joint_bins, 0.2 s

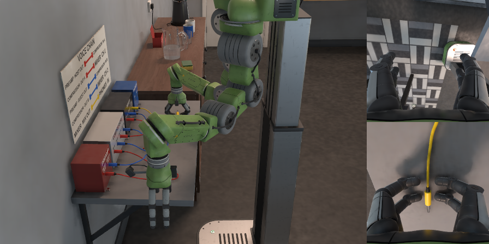R joints 40 -18 23 97 134 126 93, 315 -422 -2, 0 0 -100, 100 4 0, 24, tips 19 -20 131, 18 20 131, -18 20 131, -18 -20 131. L joints 54 -15 82 46 118 151 154, 332 503 210, 0 0 -100, 0 -100 0, 126, tips 18 74 147, 18 -74 147, -18 -74 147, -18 74 147. Torso joints 747. Base. Camera 237 1368 962, 2 -87 -48, -100 -1 -3

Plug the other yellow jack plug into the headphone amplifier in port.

128 128 128 127 128 127 129 50 128 128 128 128 128 128 128 128 128 128 128 128 128 128 128 128 128 128 128 255 128 128 128 128 128 128 128 128 128 128 128 128 128 128 128 128
